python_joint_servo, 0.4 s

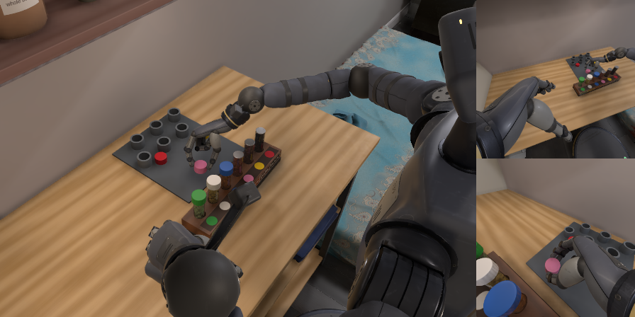R joints 59 44 -74 88 79 -36 32, 596 -100 68, -15 53 -84, 96 27 0, 30, tips 15 23 124, 24 68 126, 6 68 126, -9 40 62, -21 39 56. L joints 2 73 44 132 110 -92 50, 334 286 363, -12 -50 -86, -99 10 8, 96, tips 15 12 123, 21 -106 124, 4 -106 125, -13 -107 122, -28 -104 102. Torso joints 690. Base. Camera 144 569 907, 32 -63 -71, -87 -50 5
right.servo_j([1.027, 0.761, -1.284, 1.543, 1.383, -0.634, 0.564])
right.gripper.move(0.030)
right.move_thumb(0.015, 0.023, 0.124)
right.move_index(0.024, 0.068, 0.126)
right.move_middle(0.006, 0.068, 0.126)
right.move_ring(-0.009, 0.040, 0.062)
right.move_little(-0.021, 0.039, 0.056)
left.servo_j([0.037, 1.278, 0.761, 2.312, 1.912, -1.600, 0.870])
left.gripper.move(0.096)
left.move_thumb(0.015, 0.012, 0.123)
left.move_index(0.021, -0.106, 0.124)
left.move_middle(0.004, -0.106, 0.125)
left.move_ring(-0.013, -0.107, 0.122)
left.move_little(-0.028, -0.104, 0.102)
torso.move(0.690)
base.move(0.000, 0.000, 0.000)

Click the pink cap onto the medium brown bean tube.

right.servo_j([1.097, 0.933, -1.254, 1.847, 1.226, -0.736, 0.903])
right.gripper.move(0.015)
right.move_thumb(0.015, 0.033, 0.122)
right.move_index(0.023, 0.063, 0.124)
right.move_middle(0.006, 0.062, 0.124)
right.move_ring(-0.009, 0.040, 0.058)
right.move_little(-0.021, 0.039, 0.053)
left.servo_j([0.036, 1.276, 0.762, 2.314, 1.911, -1.601, 0.870])
